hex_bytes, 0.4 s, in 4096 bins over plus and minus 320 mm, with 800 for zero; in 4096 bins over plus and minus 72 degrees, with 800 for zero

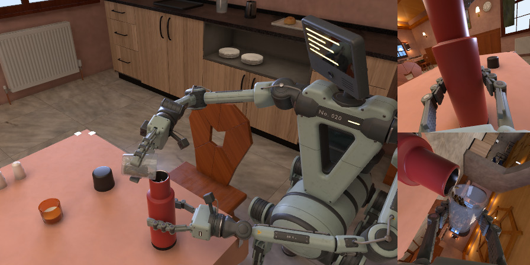R -153 512 643, -31 20 -93, 16 -95 -25, 58. L -111 684 660, -96 0 27, 27 0 96, 71. Camera 803, 0 53 85, 100 -1 0

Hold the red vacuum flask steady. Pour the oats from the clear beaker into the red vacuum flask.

8018048047F97FE7FF91E8008008008008008007F7
